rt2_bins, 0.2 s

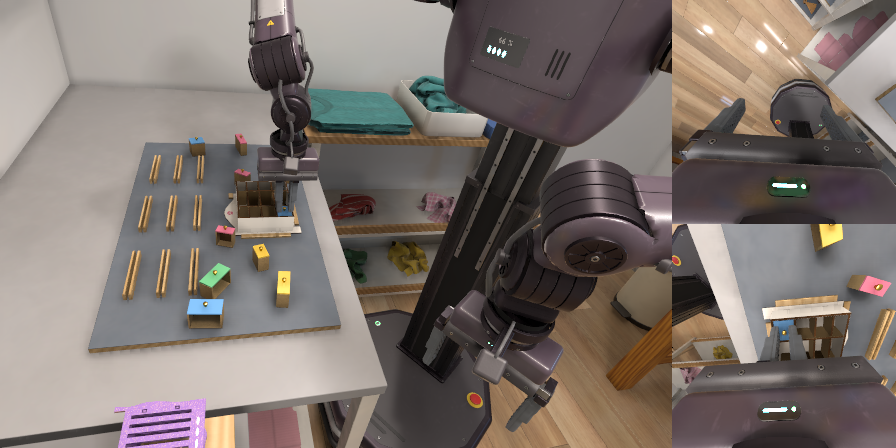R 301 -291 68, 0 0 -100, 82 -57 -1, 13. L 407 177 110, 0 0 -100, 0 -100 0, 110. Base. Camera 771 192 564, -63 -47 -62, -67 73 14

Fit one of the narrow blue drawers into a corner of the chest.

0 133 130 139 128 128 128 225 128 128 128 128 128 128 0 128 128 128
